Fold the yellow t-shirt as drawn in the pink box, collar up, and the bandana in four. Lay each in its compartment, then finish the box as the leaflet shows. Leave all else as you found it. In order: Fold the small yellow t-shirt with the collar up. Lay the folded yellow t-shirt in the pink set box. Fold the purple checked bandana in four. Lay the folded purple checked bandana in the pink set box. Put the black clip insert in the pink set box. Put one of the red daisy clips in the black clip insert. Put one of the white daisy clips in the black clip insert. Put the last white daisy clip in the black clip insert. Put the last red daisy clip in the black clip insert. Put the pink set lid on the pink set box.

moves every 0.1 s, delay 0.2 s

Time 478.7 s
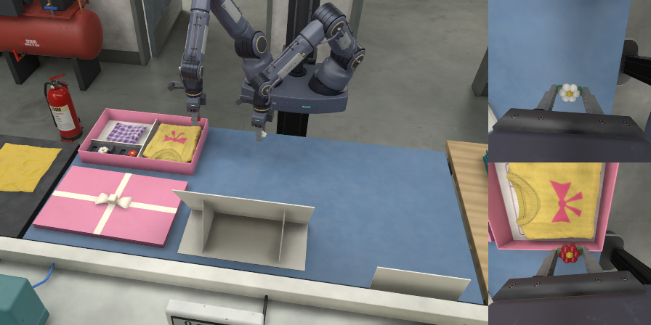C543 R459771607500600500508500600050e473654657 L522772584501600500531500595049e579666610

R473498514500513500500 L454499509499502500500
R474499513500512500500 L457499508499502500500
R480499511500509501500 L466499507500502501500
R486499508500507500500 L475499505500502501500
R494498505 L488499503
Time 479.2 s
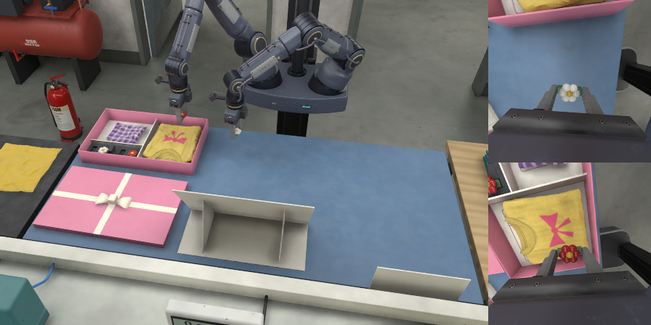C543 R444771613500600500530500595050e470655660 L498772588501600500535500594049e563676613

R499499502 L496499502
R501499501
hold
hold
hold
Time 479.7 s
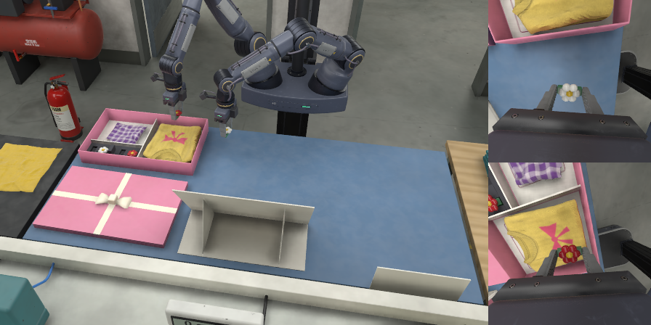C543 R440771615500600500536500593050e470655660 L491772589500600500537500593049e558681614

R502499501 L503499500
R503499500
R503499500
L502500501
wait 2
B500498500
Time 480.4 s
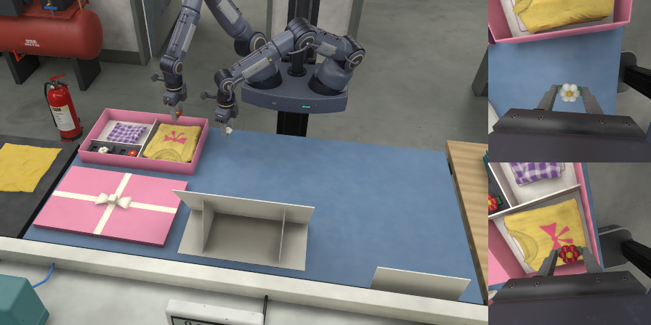C543 R440771615500600500536500593050e470655660 L491772589500600500537500593049e559680614

B500493502
B500485504
B500476505
B501468507
B501460509
